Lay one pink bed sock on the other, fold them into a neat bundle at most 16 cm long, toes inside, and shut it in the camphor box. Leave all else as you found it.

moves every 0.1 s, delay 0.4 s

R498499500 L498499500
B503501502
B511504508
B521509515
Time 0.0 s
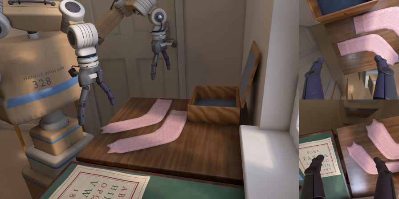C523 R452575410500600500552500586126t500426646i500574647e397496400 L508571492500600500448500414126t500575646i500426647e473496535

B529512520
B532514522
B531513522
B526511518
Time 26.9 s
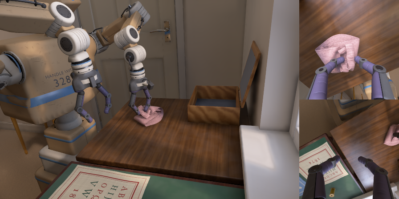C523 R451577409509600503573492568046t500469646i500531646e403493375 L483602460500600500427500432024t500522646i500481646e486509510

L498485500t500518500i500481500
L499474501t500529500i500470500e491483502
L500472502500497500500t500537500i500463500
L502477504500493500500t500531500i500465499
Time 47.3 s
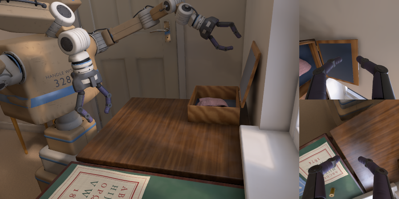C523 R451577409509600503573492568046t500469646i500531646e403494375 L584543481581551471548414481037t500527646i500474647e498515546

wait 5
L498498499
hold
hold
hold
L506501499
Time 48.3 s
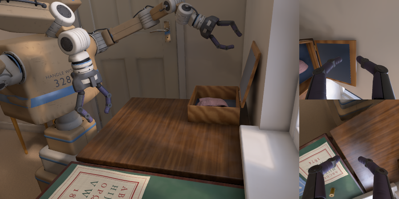C523 R451577409509600503573492568046t500469646i500531646e403494375 L585542481582550472547413484037t500527646i500474647e498515546

L514503496
L519505494
L518505494
L518505494
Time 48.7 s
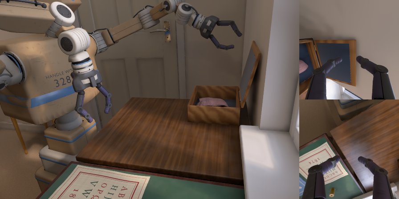C523 R451577409509600503573492568046t500469646i500531646e403494375 L585542481582550472547413484037t500527646i500474647e498515546

L516504495
L512507496
L506509498
L501511500
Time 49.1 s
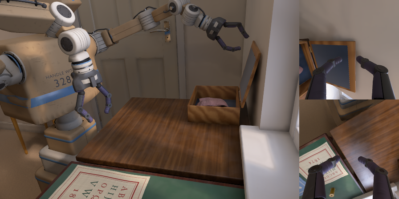C523 R451577409509600503573492568046t500469646i500531646e403494375 L592544478582550472548414483037t500527646i500474647e498517539

L499511501t500501500
L499509501t500501500
L499507501
L497505502
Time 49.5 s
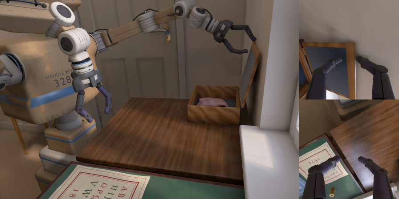C523 R451577409509600503573492568046t500469646i500531646e403494375 L597548476582550472547414483036t500526646i500474647e498519531

L494504503
L490502504t500495500
L485500505500500502500t500493500
L479497507501500503500t500492499
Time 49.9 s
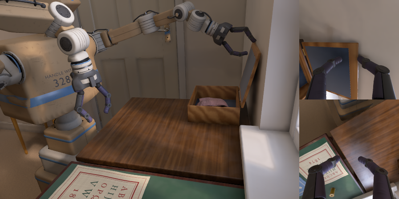C523 R451577409509600503573492568046t500469646i500531646e403494375 L597549476583549472546413484040t500530646i500474647e499521533

L474495508501500504500t500494499
L473496509501500504500t500493499
L475496508501500504500t500493499
L483490506502500505500
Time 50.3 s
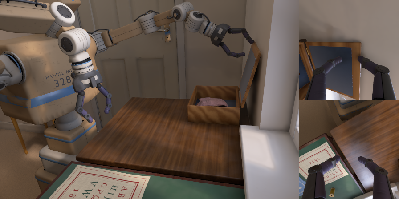C523 R451577409509600503573492568046t500469646i500531646e403494375 L594550477582550472547413484040t500530647i500474647e499520538

L493485502502500505500t500494498
L506486497501500505500t500497499
L514493495501500505500t500503500
L513503496501500504500
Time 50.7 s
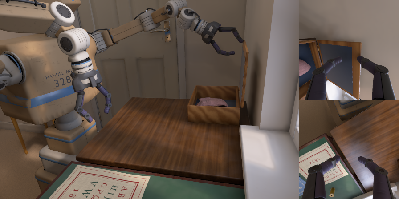C523 R451577409509600503573492568046t500469646i500531646e403494375 L586549480580553472550415483039t500529647i500474647e499518545

L506511498501500502500t500504501
L499515501
L494514503
L494508503500499500500
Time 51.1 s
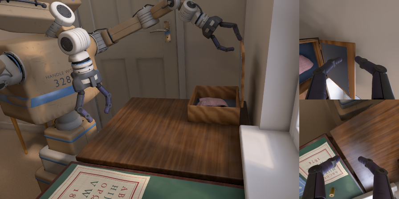C523 R451577409509600503573492568046t500469646i500531646e403494375 L586545480576560474556420481033t500523645i500474647e497514537

hold
hold
hold
L485500504500501500500
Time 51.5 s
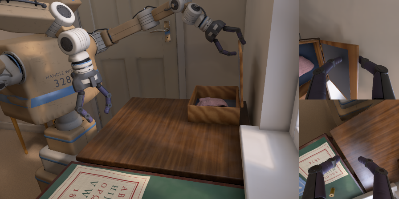C523 R451577409509600503573492568046t500469646i500531646e403494375 L588550480575561474558421480037t500527646i500474647e498516536

L472501508
L462503511500501501500
L459505512501500502500
L457509513501500503500
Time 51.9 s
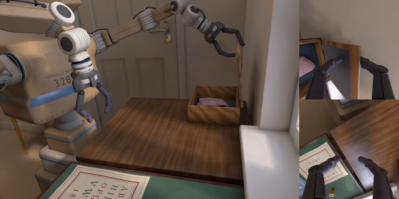C523 R451577409509600503573492568046t500469646i500531646e403494375 L587551480575561475558421481037t500527646i500474647e498517537

L457514513e496497524
L458521512501500503500e494493522
L462526511501500503500e494491516
L467532510501500503500e495494512
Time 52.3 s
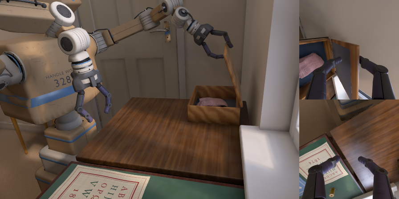C523 R451577409509600503573492568046t500469646i500531646e403494375 L574553484574562474559422480037t500527646i500474647e499517549

L472535509501500503500e498500508
L477535507501500503500e501506504
L481533505
L486528504500500502500
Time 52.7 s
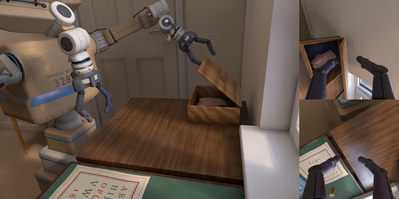C523 R451577409509600503573492568046t500469646i500531646e403493375 L558561490573564475560423479038t500527646i500473647e497516559

L489523503500500502500
L491520503501500502500i500502499
L492518502
L494515501
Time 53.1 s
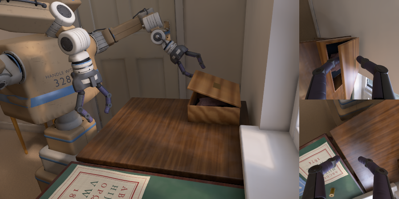C523 R451577409509600503573492568046t500469646i500531646e403493375 L549576493571566476563425478038t500527646i500472647e497517562

L495512500
L496508500
L497505500
L499503500
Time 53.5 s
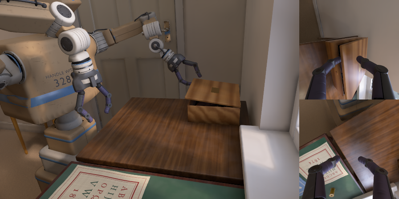C523 R451577409509600503573492568046t500469646i500531646e403493375 L546586494569568476564427477038t500527646i500473647e498522562

L499502500i500502500
L499502500
L498501500
L498501500i500503500
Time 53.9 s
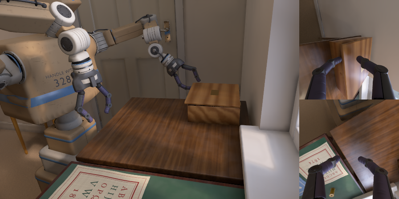C523 R451577409509600503573492568046t500469646i500531646e403493375 L544590495569568476564427477038t500527646i500473646e499524562

L499502500i500501500
L499502500i500499500
L499502500
hold
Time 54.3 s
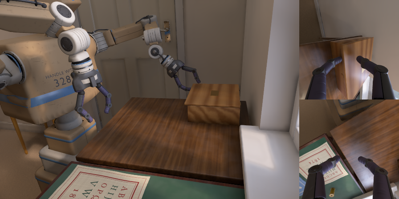C523 R451577409509600503573492568046t500469646i500531646e403493375 L544592495569568476564427477037t500527646i500474647e499525562

hold
hold
L489498503500500503500
L479496505501499506500e498490499
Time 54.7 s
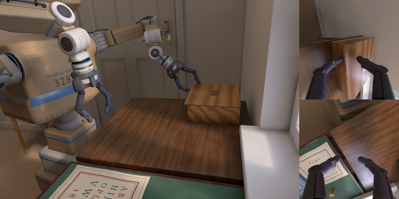C523 R451577409509600503573492568046t500469646i500531646e403493375 L544593495569568476564427477037t500527646i500474647e499526562

L473491507502499507500e496478496
L472486507503500508500e493469495
L468479509503500510500e487459498
L464473510504500512500e482455501
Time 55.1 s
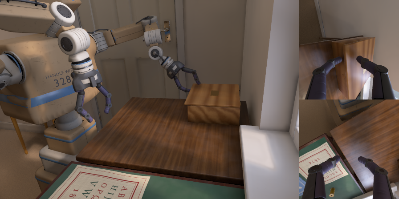C523 R451577409509600503573492568046t500469646i500531646e403493375 L543593495568569476565428477037t500527646i500473647e499526562

L466473510504500511500e480459502
L472477508503499509500e484471503
L483486505502499506500e491485502
Le497495500
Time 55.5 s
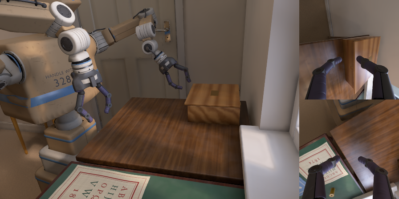C523 R451577409509600503573492568046t500469646i500531646e403493375 L532589499560577479573436475037t500527646i500473647e496514562

hold
hold
hold
hold
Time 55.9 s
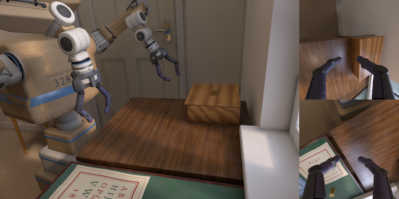C523 R451577409509600503573492568046t500469646i500531646e403493375 L521580502551584482580446473037t500527646i500473647e489501563

hold
hold
hold
hold
